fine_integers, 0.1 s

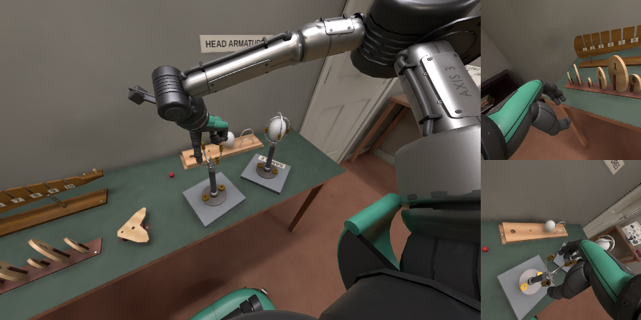R 476 -130 247, 0 0 -100, 67 -75 0, 74, tips 15 2 124, 24 91 126, 6 92 125, -10 40 66, -21 39 59. L 280 577 102, 40 -3 -92, -67 -69 -27, 35, tips 15 -22 124, 24 -72 125, 6 -72 126, -10 -40 66, -22 -39 60. Base. Head -27 38. Camera 127 -39 548, 62 -36 -69, -45 -89 5
47625,-13012,24724,-29337,-11185,58,7408,1495,243,12447,2369,9141,12571,639,9161,12546,-990,3997,6561,-2126,3898,5910,28029,57713,10176,-27132,11695,-5783,3467,1544,-2197,12390,2395,-7161,12537,612,-7167,12558,-1003,-4001,6584,-2154,-3894,5971,0,0,0,-4727,6639

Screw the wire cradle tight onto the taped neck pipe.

48046,-13235,27285,-29012,-12277,-71,7828,1550,18,12443,2364,9307,12564,625,9324,12541,-994,4005,6585,-2134,3900,5914,28027,57701,10184,-27130,11694,-5781,3454,1537,-2162,12402,2399,-7167,12535,609,-7163,12561,-994,-4006,6575,-2100,-3894,5917,-2,-10,-1,-4720,6637
